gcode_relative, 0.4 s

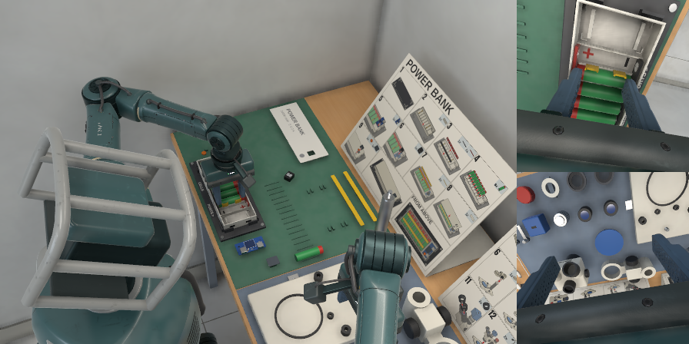R 376 -179 270, 0 0 -100, 0 100 0, 110. L 322 323 40, 1 0 -100, -100 0 -1, 49. Base. Camera 85 -511 1125, 23 61 -76, 93 -36 -1

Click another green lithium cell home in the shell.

T2 G91 G1 X4.9 Y-7.9 Z17.4
